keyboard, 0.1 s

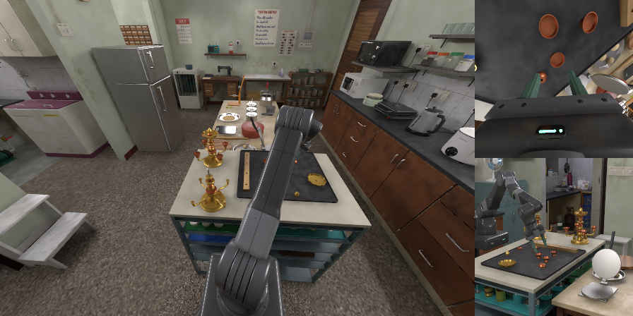R 335 581 790, -20 93 30, -76 -34 55, 56. Base. Camera 679, 0 61 79, 100 0 0

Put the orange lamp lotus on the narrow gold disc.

> f2 w1 e5 j4
